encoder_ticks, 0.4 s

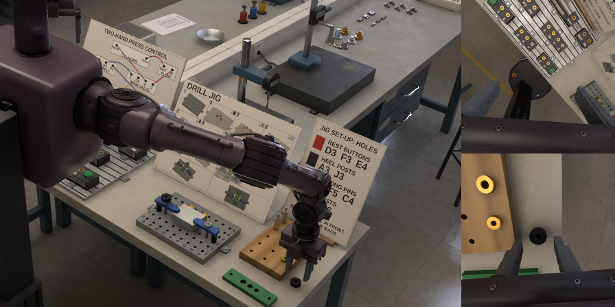R joints 81 80 -120 79 -52 5 -85, 365 -561 51, 0 0 -100, -8 -100 0, 44. L joints 166 49 -136 124 -83 45 -172, 367 248 454, 0 0 -100, 64 -77 0, 110. Torso joints 876. Base. Camera -858 -992 1274, 73 39 -57, 52 -85 8
2975,2964,688,2945,1455,2107,1085,44,3935,2602,498,3456,1103,2564,90,110,876,0,0,2048

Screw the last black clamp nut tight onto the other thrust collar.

2947,2941,682,2923,1487,2118,1094,44,3934,2602,499,3455,1103,2564,90,110,876,0,0,2048
